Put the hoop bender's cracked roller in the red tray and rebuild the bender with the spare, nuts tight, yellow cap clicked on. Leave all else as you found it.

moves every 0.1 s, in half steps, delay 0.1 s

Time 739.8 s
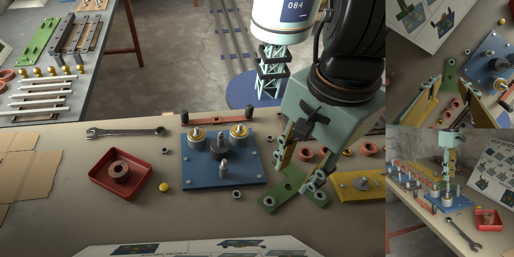C549 R551622323500600500444500583055e570457407

R500532500
R500546500
R500548500
R501538497
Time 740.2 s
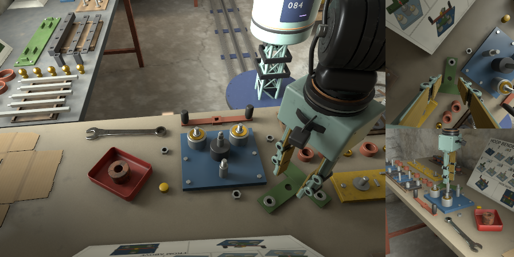C549 R551629323500600501444499583055e569463404

R500528500
R500512500
hold
hold
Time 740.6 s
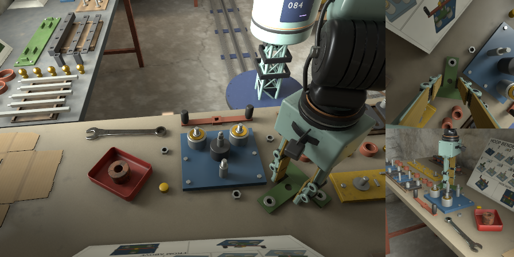C549 R551634323500600501444499583055e569465403

R500500500500500500460
R500500500500500500460
R500500500500500500460
R500500500500500500460
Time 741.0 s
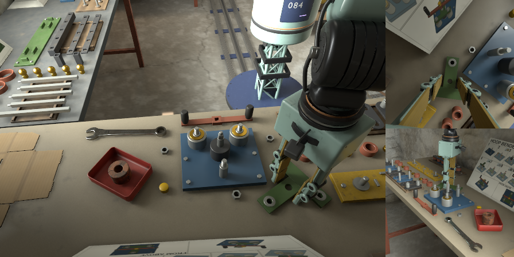C549 R551635323500600500444500583047e569465403

R500500500500500500460
hold
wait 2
R500494500
R500484500
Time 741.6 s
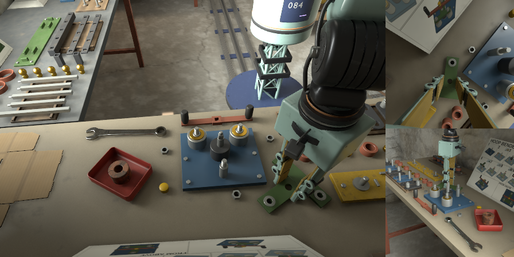C549 R551634323500600500444500583039e569465403

R500466500
R500448500
R493434504500492500500
R487434509502484499500
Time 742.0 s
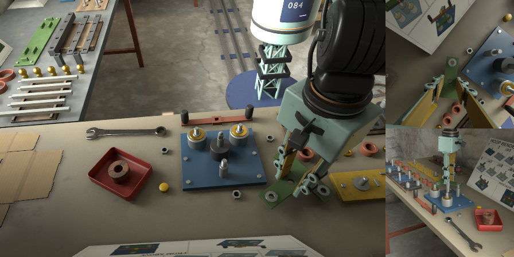C549 R551627323499600500444500583039e570461405

R480442513501480497500
R476458515502478499500
R472466516502478499500
R472470516502478499500
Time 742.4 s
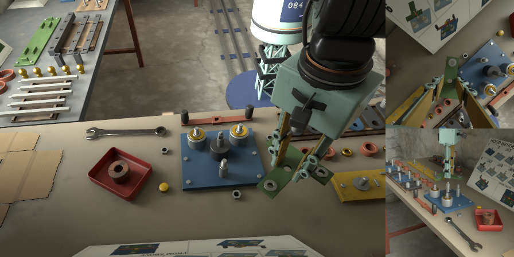C549 R546616327500600500430500571039e567452411

R472472516500478500500
R474474515500476500500
R473474518501476502500
R472478519503476501500
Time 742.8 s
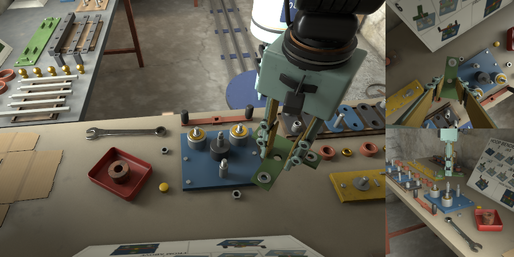C549 R540611330500600499419500559039e565448414

R472478519502478499500
R471478517502478499500
R471478517500478500500
R472480519500476500500
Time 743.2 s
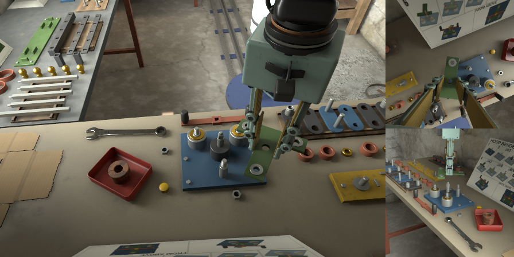C549 R533607334500600500409500542039e561444418

R470482520502476499500
R470482520503478501500
R469482518503478501500
R468482521500478500500
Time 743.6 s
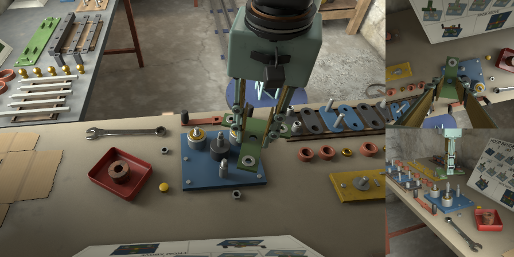C549 R528604337500600500404500528039e558442421

R468486521500478500500
R468488521500476500500
R465490520503476501500
R463492524503478501500
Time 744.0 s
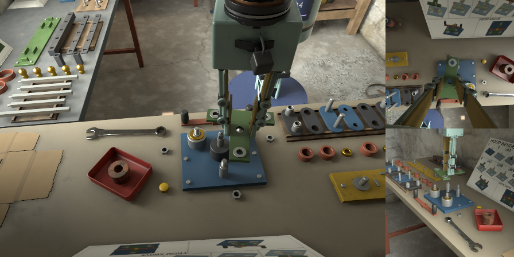C549 R521602342500600500401500510039e554440424

R464502523500480500500
R466512522500482500500
R476526515503488501500
R488534508503494501500
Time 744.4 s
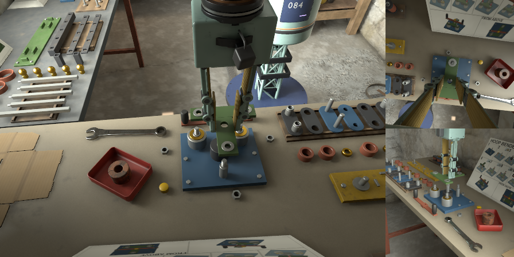C549 R513605347501600500400501495039e548441426

R496530502501498502500
R500518500
hold
hold
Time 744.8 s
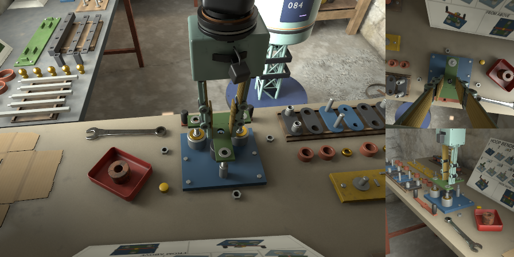C549 R512610347500600500400500494039e547443424

R501496502
hold
hold
R500506500500498500500
R499518503
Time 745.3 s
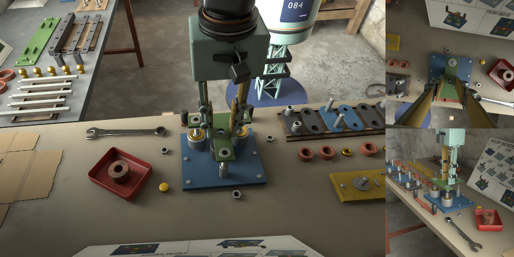C549 R512610347500600500400500494039e547443424

R499522503
R500516500
hold
R500502500
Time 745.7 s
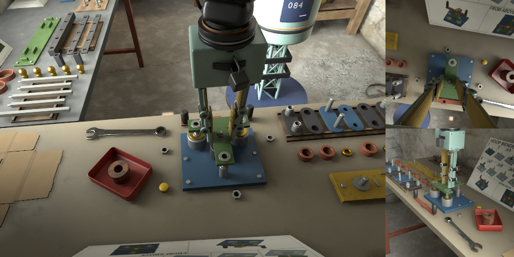C549 R512614347500600500400500493039e546446422

hold
hold
R500510500
R500522500
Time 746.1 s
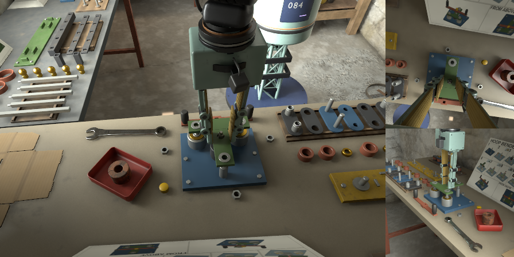C549 R512615347500600500400500493039e546446422

R500528500
R500518500
R500508500
hold
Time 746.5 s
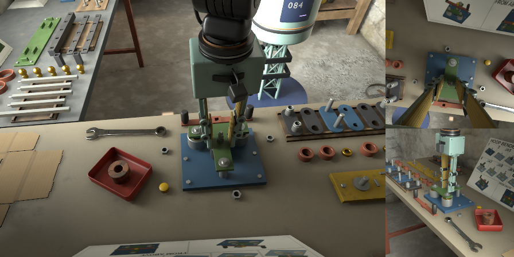C549 R512620347500600500400500493039e545449420

hold
R500498500
R501502502500500500511
hold
hold
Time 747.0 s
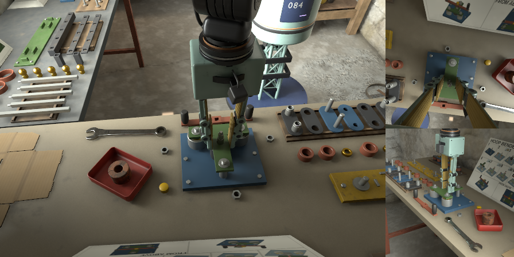C549 R512621347500600500400500493039e545450420

hold
hold
hold
hold
R500494500
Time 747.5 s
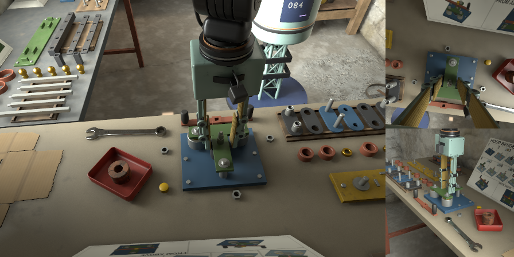C549 R512621347500600500400500493050e545450420

R499486498
R501468497
R503454492500500500484
R509450473
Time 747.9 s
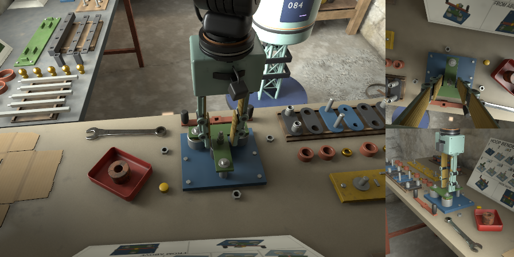C549 R512618347500600500400500493050e546448421

R514456448
R522472421
R527486403
R524502407
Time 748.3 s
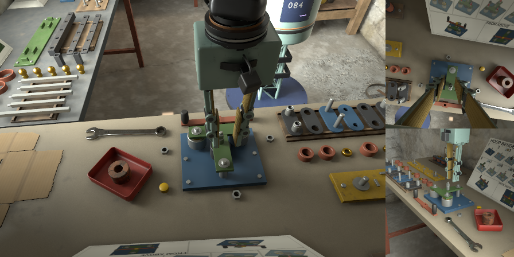C549 R515608337500600500400500493034e550447420

R520518425
R512540453
R507562474
R503568489
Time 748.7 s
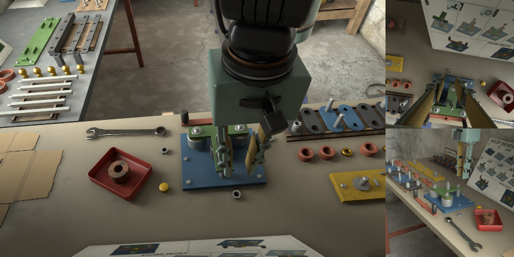C549 R520611321500600502400500493034e553459411

R503560496
R500540500
R500524500
hold
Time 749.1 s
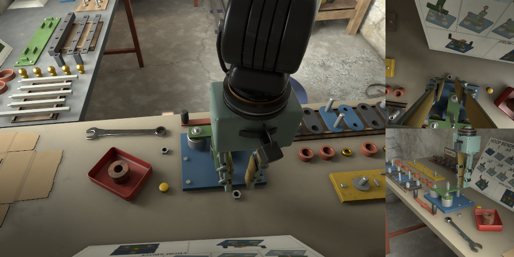C549 R520623320500600501400500493034e552467407

hold
hold
R500514500
R500530500
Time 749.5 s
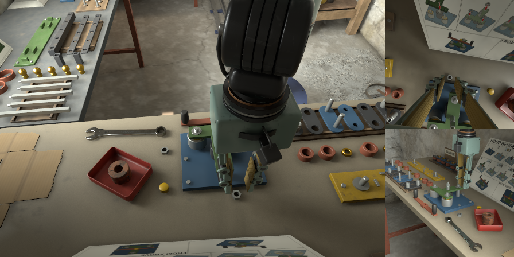C549 R520624320500600500400500493034e552468407

R500542500
R499540498
R499532498
R500524500
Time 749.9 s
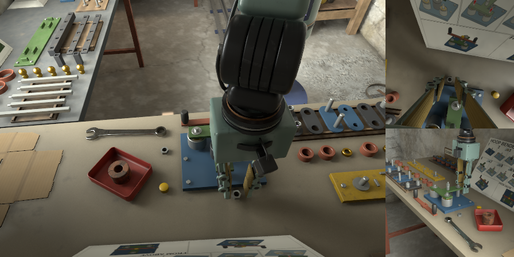C549 R520632319500600501400500493034e551473404

R501510502
hold
hold
R500498500500500500466
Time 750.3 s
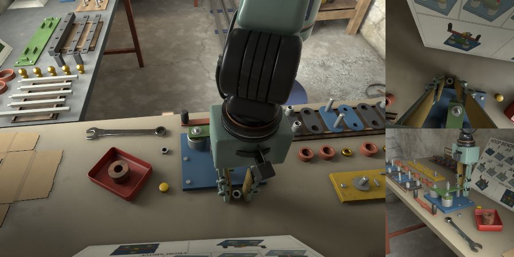C549 R520635320500600500400500493034e551474404

hold
R499500498
hold
hold
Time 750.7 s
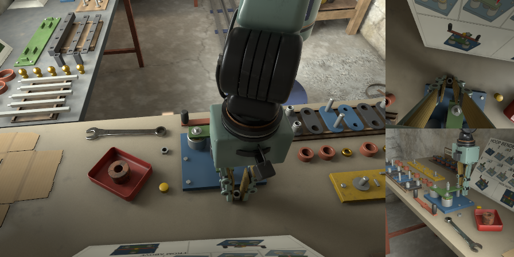C549 R520635320500600500400500493021e551474404

hold
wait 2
R501494502
R501486502
R500468500
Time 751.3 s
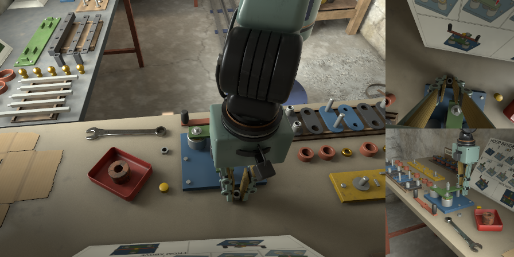C549 R520634320500600500400500493020e551474404

R499454498500498500500
R500446500502482499500
R500450500502464499500
R500460500502444499500
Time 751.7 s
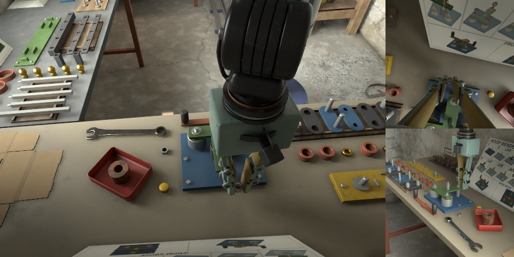C549 R520623320500600500402500479020e552466408

R500470500500430500500
R498474501500424500500
R498474501500424500500
R497476504502424499500
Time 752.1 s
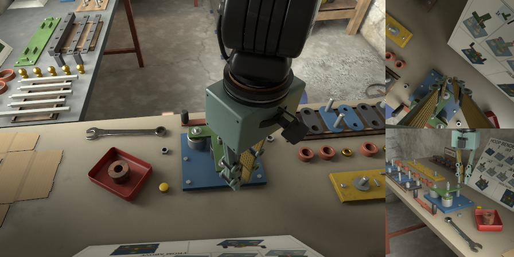C549 R520617320500600500427500431020e552462410

R496478509502426499500
R493480513502426499500
R491484518500424500500
R489488522500422500500
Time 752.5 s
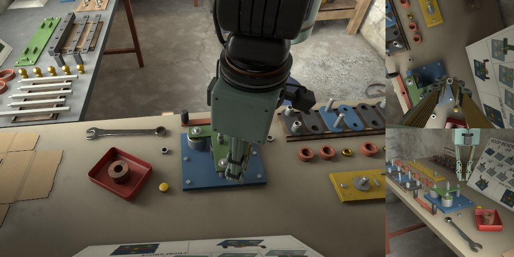C549 R519613322500600500469500405020e552460411

R487490523502424499500
R486492521502424499500
R489494522502424499500
R487494523500424500500
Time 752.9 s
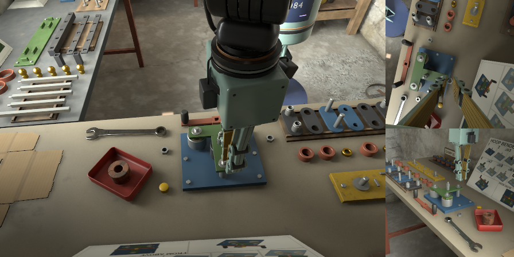C549 R516611326500600500526500403020e551456414

R487498523500424500500
R489508519502424499500
R494518514502430499500
R496520509502454499500
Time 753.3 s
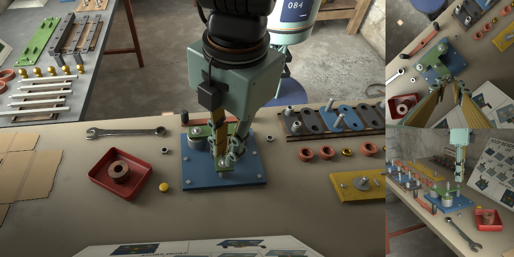C549 R514611331500600500574500433020e549453416

R497516504500482500500
R500506500498496501500
hold
hold
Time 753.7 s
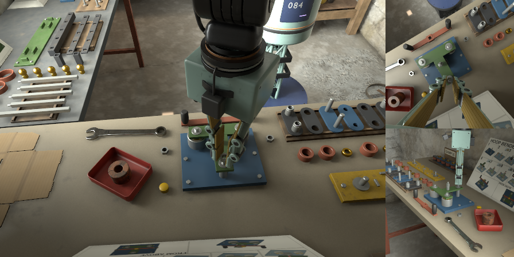C549 R513614332500600500583500444020e548455416

hold
R500506500
R500510500500498500500
R499512498
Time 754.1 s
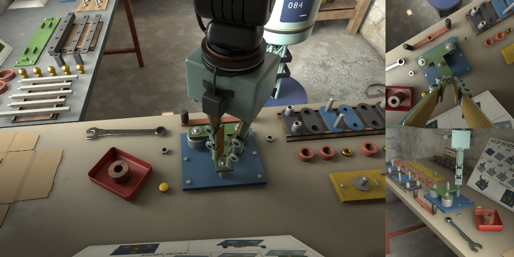C549 R513615331500600500583500445020e548455415

R500508500
hold
hold
R500504500500534500500
R500504500500568500500
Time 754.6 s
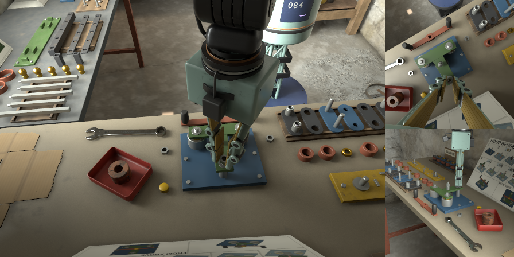C549 R513616331500600500583500445020e548456415

R500504500500580500500
R500504500500580500500
R500504500500582500500
R500504500500582500500
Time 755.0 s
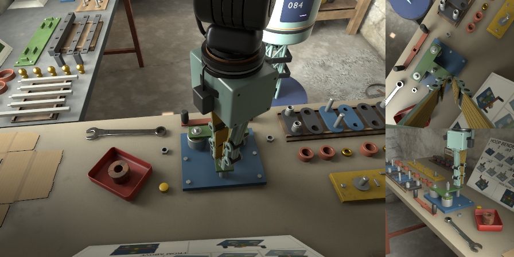C549 R513616332500600500544500410020e548456415

R500504500500580500500
R502504499500582500500
R502504499500582500500
R501504497500582500500
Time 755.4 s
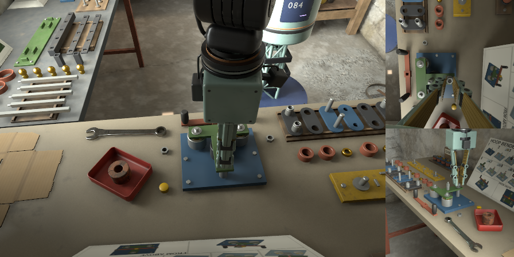C549 R513616332500600500477500403020e548455415

R499504498500582500500
R501504497500580500500
R501504497500580500500
R501504497500582500500
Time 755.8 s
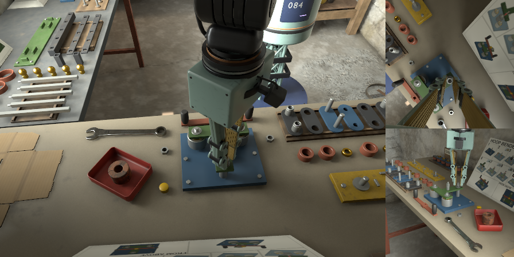C549 R513616332500600500426500433020e548456415

R501504497500582500500
R499504498500582500500
R499504498500582500500
R499504498500582500500
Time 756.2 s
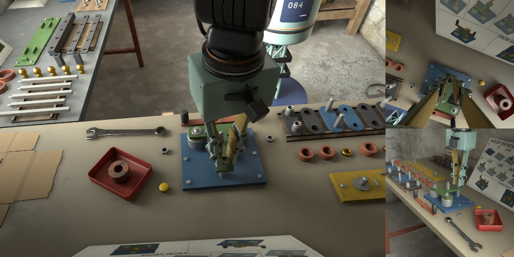C549 R513616332500600501402500479020e548456415

R499504498498582501500
R499504498498580501500
R498504496500580500500
R498504496500582500500
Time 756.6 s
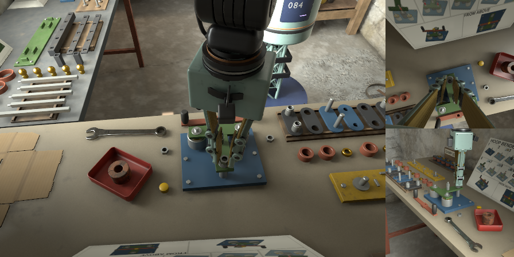C549 R513616332500600500408500539020e548455415

R499504498498582501500
R499504498498580501500
R498504496500580500500
R498504496500582500500
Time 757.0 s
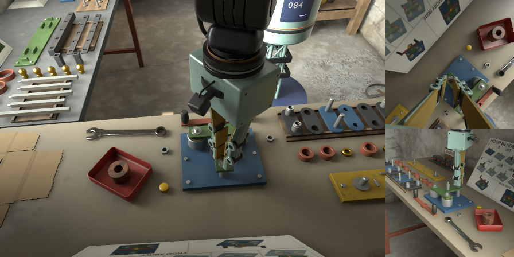C549 R514616332500600500446500584020e548455415

R497504499498582501500
R497504499501582502500
R497504499500582500500
R497504499500580500500
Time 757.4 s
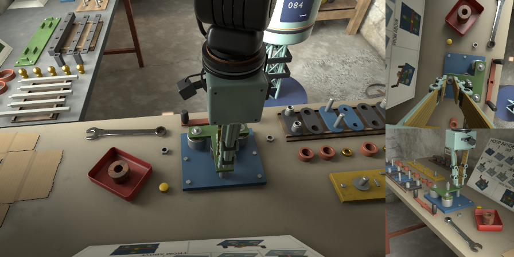C549 R514616332500600501511499599020e548456415

R497504499498580501500
R497504499501582502500
R497504499501582502500
R497502499500580500500
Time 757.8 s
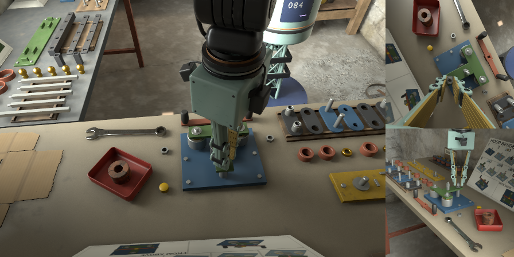C549 R513616331500600501559499580020e548456415

R498502501498582501500
R498502501498582501500
R498502501501580502500
R498502501501580502500
